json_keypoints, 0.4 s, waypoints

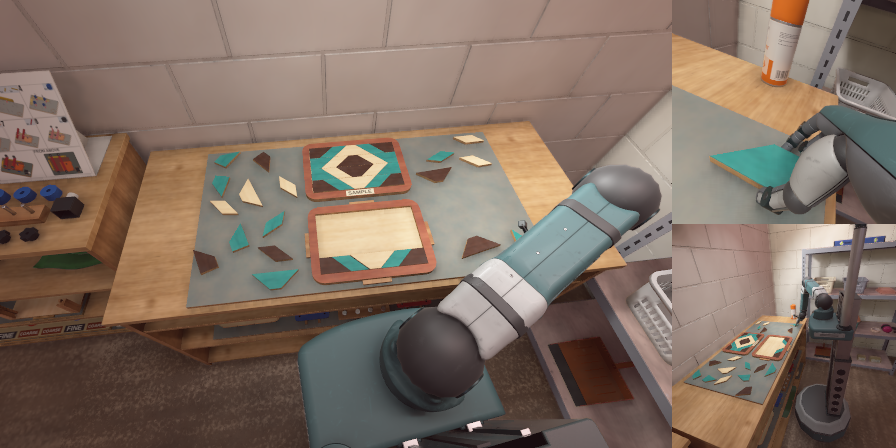R 332 -544 28, 43 -4 -90, -12 -99 -1, 32, tips 16 16 124, 15 81 125, 6 43 64. Base. Head -13 57. Camera 7 158 907, 53 -12 -84, -22 -98 0
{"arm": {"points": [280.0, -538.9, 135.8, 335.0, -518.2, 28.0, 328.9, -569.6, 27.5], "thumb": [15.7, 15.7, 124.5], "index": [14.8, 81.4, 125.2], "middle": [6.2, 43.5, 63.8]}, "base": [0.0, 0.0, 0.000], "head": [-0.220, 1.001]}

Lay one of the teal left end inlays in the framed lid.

{"arm": {"points": [304.8, -549.2, 143.5, 332.6, -526.3, 27.5, 336.3, -563.2, 27.1], "thumb": [14.8, 24.2, 123.4], "index": [15.7, 73.0, 124.5], "middle": [6.1, 44.5, 62.8]}}
